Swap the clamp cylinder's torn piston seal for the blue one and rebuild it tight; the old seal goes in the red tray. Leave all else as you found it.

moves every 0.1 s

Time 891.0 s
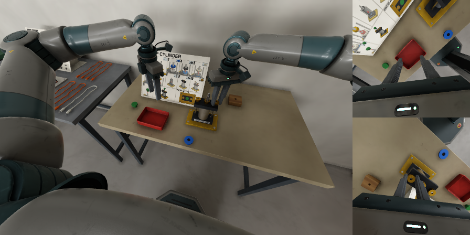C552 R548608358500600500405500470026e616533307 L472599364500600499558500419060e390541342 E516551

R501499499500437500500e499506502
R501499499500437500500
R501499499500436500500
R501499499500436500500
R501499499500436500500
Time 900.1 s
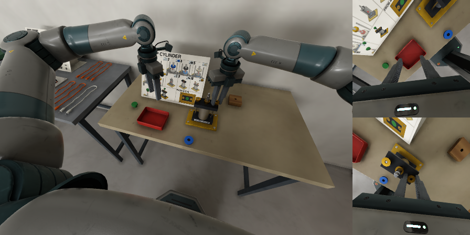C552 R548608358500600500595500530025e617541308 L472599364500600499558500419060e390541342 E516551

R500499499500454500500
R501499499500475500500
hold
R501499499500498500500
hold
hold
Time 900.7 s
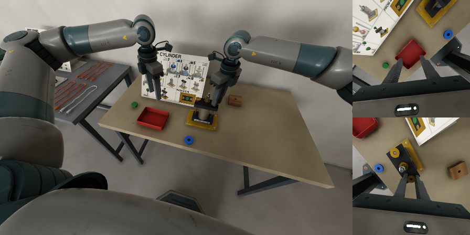C552 R548608358500600500581500558025e617542308 L472599364500600499558500419060e390541342 E516551

R501499499500500500515
R501499499500500500510
hold
R500499498
R500499498500502500500
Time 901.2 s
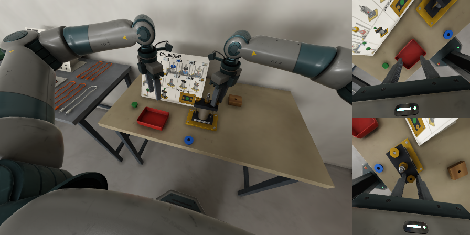C552 R548608358500600500581500558035e617542308 L472599364500600499558500419060e390541342 E516551

R500499498500518500500
R500499498500539500500
R500499499501555500500
R500499499501561500500
R501499499500563500500e499495500
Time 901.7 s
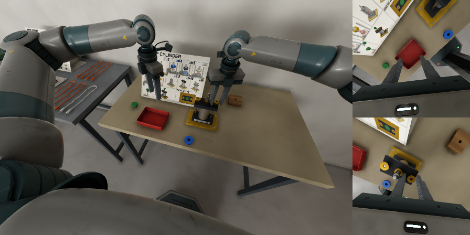C552 R548608358500600501600500495035e617541308 L472599364500600499558500419060e390541342 E516551

R501499498500564500500
R501499498500564500500
R500499498500564500500
R500499499500563501500
R500499499501563501500
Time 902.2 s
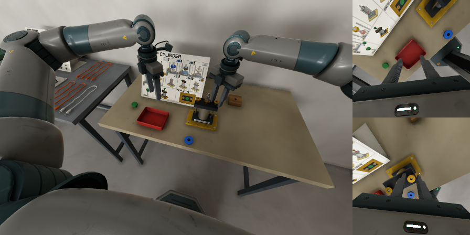C552 R548608358501600500559499420035e616539308 L472599364500600499558500419060e390541342 E516551

R501499499501563500500e500494499
R501499499500564500500
R501499499500564500500
R500499498500564500500
R500499498501563500500
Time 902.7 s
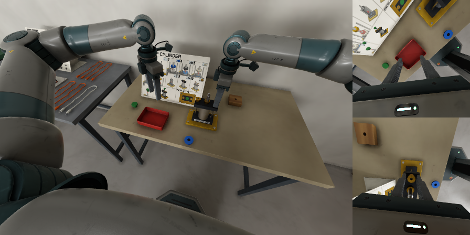C552 R548608358501600499457500410035e616536307 L472599364500600499558500419060e390541342 E516551

R500499498501563500500e498493500
R501499499501563501500
R501499499500564501500
R501499499500564501500
R500499499500564500500
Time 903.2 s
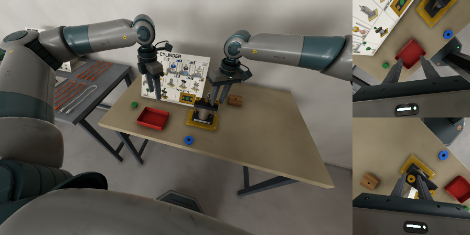C552 R548608358500600500401500485035e616533307 L472599364500600499558500419060e390541342 E516551

R500499499500563500500e496492501
R500499498500563500500
R501499498500564500500
R500499498500564500500
R501499499500564500500
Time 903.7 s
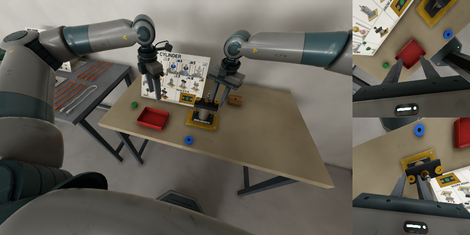C552 R548608358500600500426500567035e615529307 L472599364500600499558500419060e390541342 E516551

R500499499500563500500
R500498499500563500500e496490500
R500499499500562500500
R501499499500546500500
R501499499500525500500
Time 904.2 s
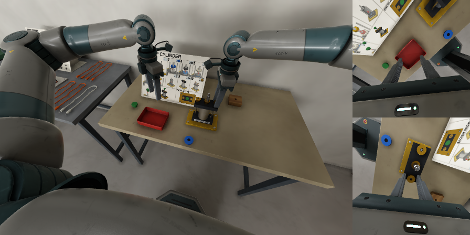C552 R548608358500600500513500599035e614525306 L472599364500600499558500419060e390541342 E516551

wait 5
R500499498
hold
hold
hold
R500500498501500500465
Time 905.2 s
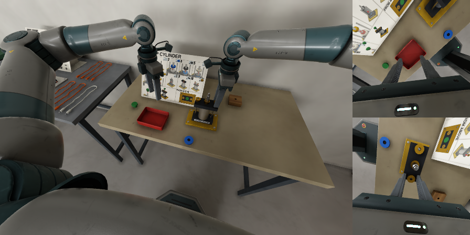C552 R548608358500600500516500599035e614525306 L472599364500600499558500419060e390541342 E516551

hold
hold
R500499499500500500500
R500499499500492500500
R500499499500472500500
R500499499500452500500
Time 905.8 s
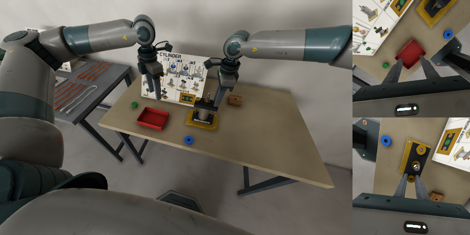C552 R548608358500600500505500600025e614525306 L472599364500600499558500419060e390541342 E516551

R501499499500440500500
R501499499500437500500
R501499499500437500500e500509502
R500499499500437500500
R500499499500437500500
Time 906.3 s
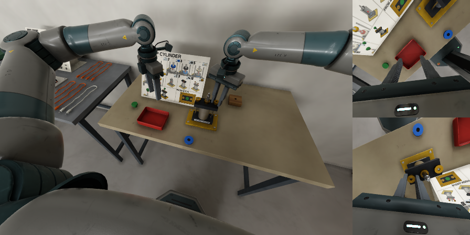C552 R548608358500600500422500563025e615529307 L472599364500600499558500419060e390541342 E516551

R500499499500436500500
R500499499500436500500
R500499499500436500500
R500499499500436500500e499506502
R500499499500436500500
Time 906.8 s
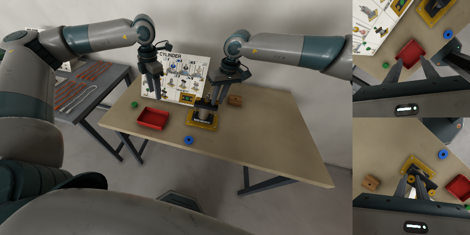C552 R548607358500600500405500470025e616533307 L472599364500600499558500419060e390541342 E516551

R500499499500437500500
R500499499500437500500
R499499499500436500500
R499499499500436500500
R499499499500436500500e500506501
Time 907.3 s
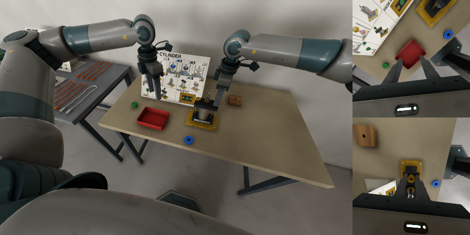C552 R548608358500600500472500404025e616536307 L472599364500600499558500419060e390541342 E516551

R499499499500437500500
R499499499500436500500
R499499499500436500500
R499499499500436500500
R499499498500437500500
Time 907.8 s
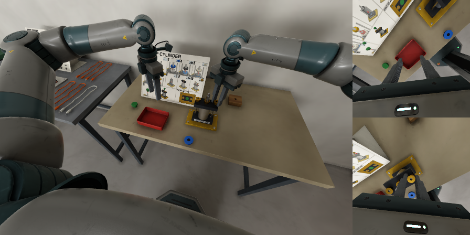C552 R548608358500600500565500424025e616539308 L472599364500600499558500419060e390541342 E516551

R499499498500437500500e499504501
R499499498500436500500
R499499498500436500500
R499499498500436500500
R500499498500436500500
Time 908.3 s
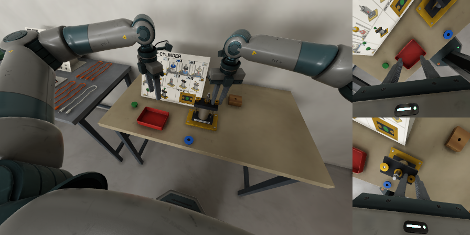C552 R548607358500600500599500511025e617541308 L472599364500600499558500419060e390541342 E516551

R500499498500444500500
R500499498500465500500
hold
R500500498500496500500
hold
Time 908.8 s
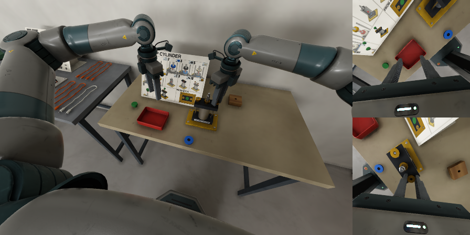C552 R548607358500600500582500558025e617542308 L472599364500600499558500419060e390541342 E516551

hold
hold
R500500498500500500515
R500500498500500500511
hold
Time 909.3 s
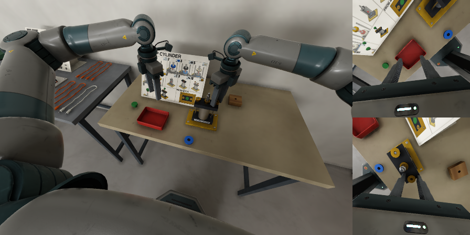C552 R548608358500600500581500558036e617542308 L472599364500600499558500419060e390541342 E516551

hold
R501498499500509500500e498496501
R501498499500529500500
R501498499500548500500
R500500498500559500500
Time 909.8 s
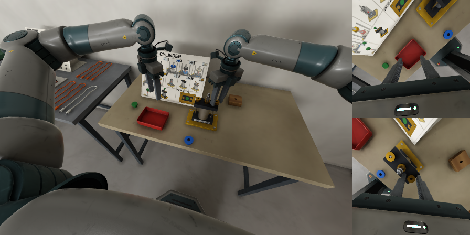C552 R548607358500600500594500533036e617541308 L472599364500600499558500419060e390541342 E516551

R500500499500563500500
R500499499500563500500
R500499499500564500500e499495500
R500499498501564500500
R501499498501564500500
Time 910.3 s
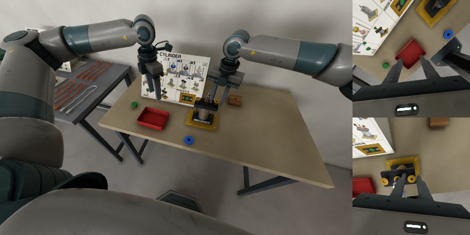C552 R548608358501600500580499440036e616539308 L472599364500600499558500419060e390541342 E516551

R501499499501563500500
R501499499500563501500
R500499499500563501500e499496500
R500499499500564501500
R501499498500564500500
